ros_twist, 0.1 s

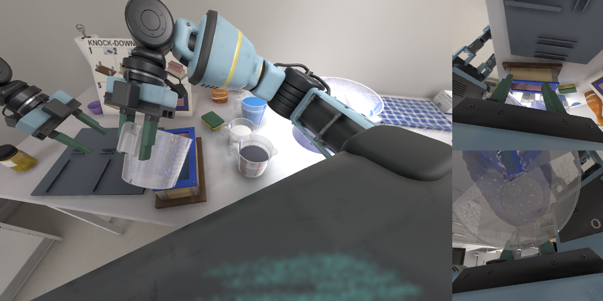R 366 40 265, -48 49 -73, -71 -71 0, 35. L 541 160 178, -28 -45 -85, 84 -54 1, 59. Base. Head -26 52. Camera 121 -33 503, 56 -27 -78, -44 -90 0

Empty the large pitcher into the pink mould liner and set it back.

right_twist: {linear: {x: -0.025, y: -0.162, z: 0.006}, angular: {x: -0.27, y: -0.42, z: 0.49}}
right_gripper: {position: 0.025}
left_twist: {linear: {x: 0.000, y: 0.000, z: 0.000}, angular: {x: 0.00, y: 0.00, z: 0.00}}
left_gripper: {position: 0.059}
cmd_vel: {linear: {x: 0.000, y: 0.000}, angular: {z: 0.00}}
head: {pan: 0.00, tilt: 0.00}
